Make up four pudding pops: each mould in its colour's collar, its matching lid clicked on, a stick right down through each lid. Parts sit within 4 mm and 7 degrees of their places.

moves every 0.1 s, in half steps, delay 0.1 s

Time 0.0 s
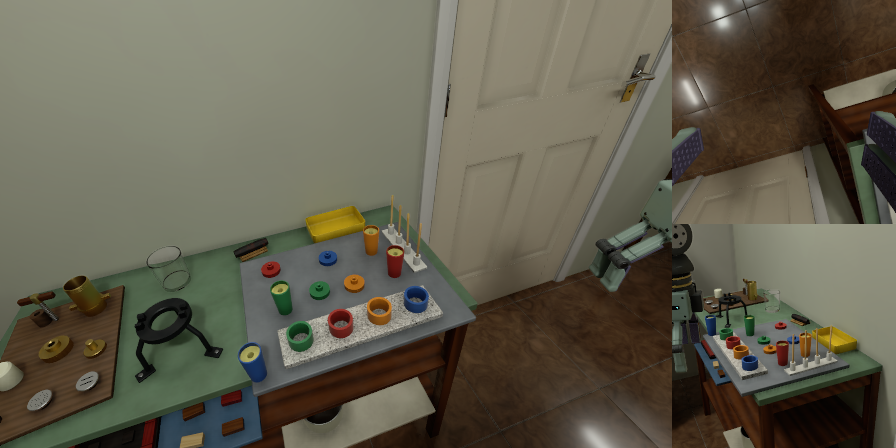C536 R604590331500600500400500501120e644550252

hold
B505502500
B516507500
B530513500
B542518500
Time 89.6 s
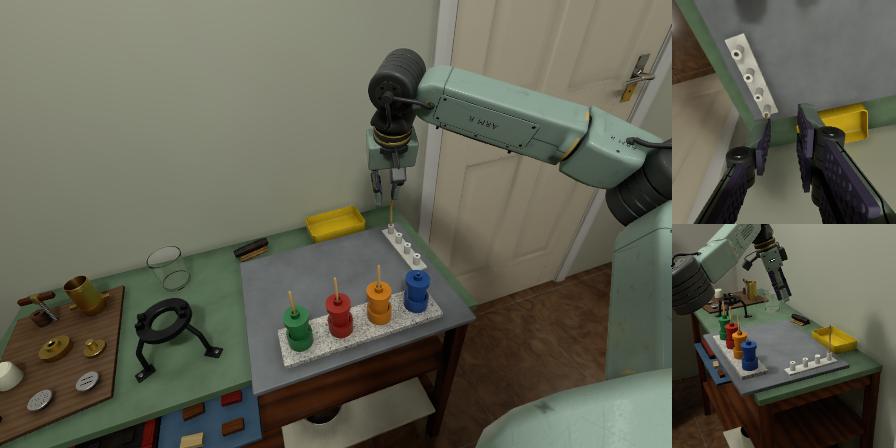C536 R520588397499595532400500497022e596555334

R521542591
R521542589504502502500
R520544588504502502500
R519546586504504500500
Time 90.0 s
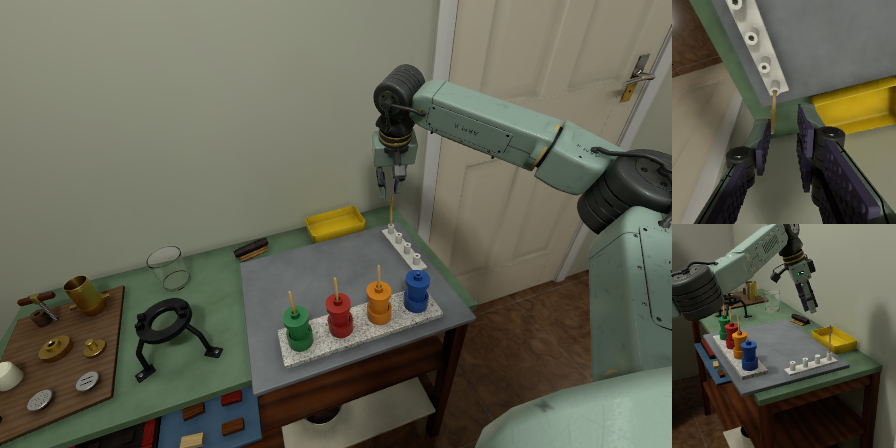C536 R524596416500595533400500500022e591561338

R515540567
R509530545
R504518521
R501508507
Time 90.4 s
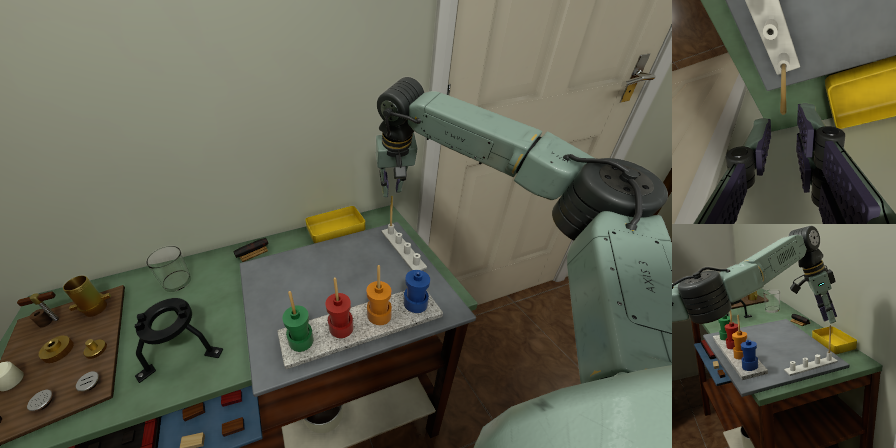C536 R527604429500594534400500501022e585565342

hold
R500500500
R498502499
R498516499
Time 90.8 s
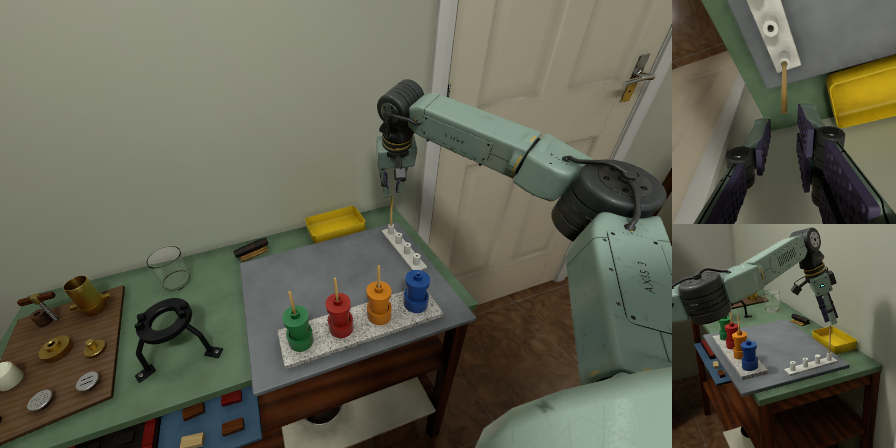C536 R527604429500594534400500501022e585565342

R500534500
R501548503
R500556500
R500546500
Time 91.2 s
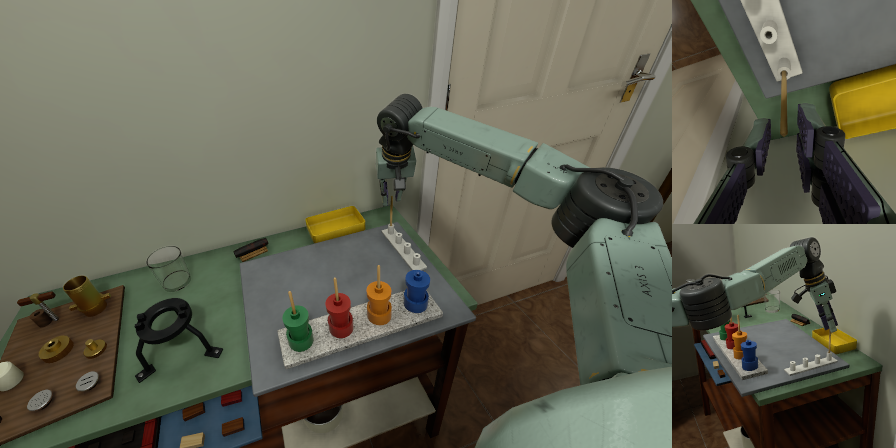C536 R527612430500594534400500501022e586569342

R500532500
R500516500
Re503510499
hold
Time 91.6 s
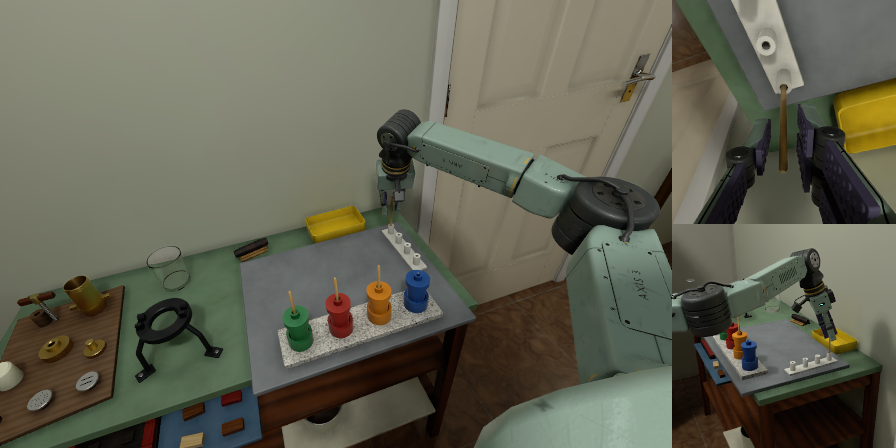C536 R527618430500594534400500501022e587572342

R500500500500500500478
hold
R500502500
hold
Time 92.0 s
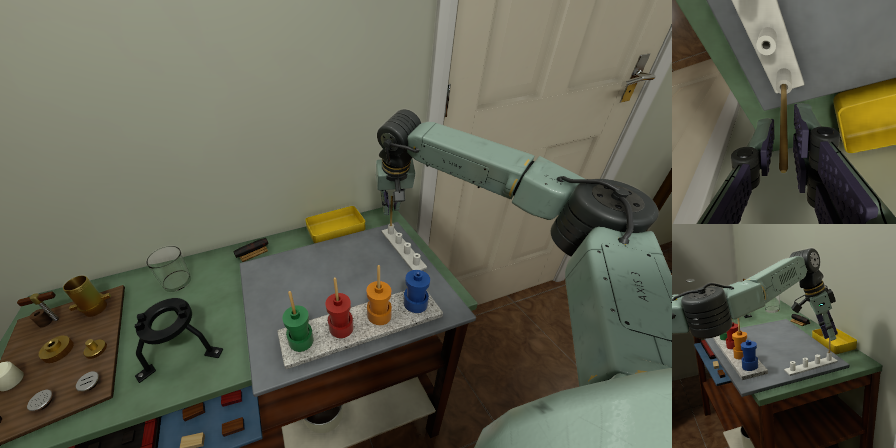C536 R527618430500594534400500501012e587573342

hold
hold
hold
hold
